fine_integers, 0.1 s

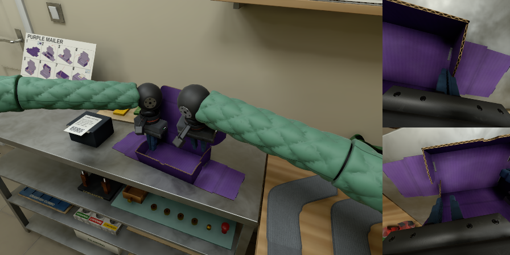R 794 17 90, 32 -2 -95, 3 100 -1, 18. L 811 202 15, 1 0 -100, 12 99 0, 2. Base. Camera 242 -136 563, 78 26 -57, 35 -94 5
79388,1655,8996,398,28106,-255,1835,81063,20163,1496,1955,31211,6,206,0,0,0

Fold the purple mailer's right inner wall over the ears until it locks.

78158,462,9218,-1954,28424,-93,3787,81000,20272,-175,2019,31320,9,0,-3,-6,-1
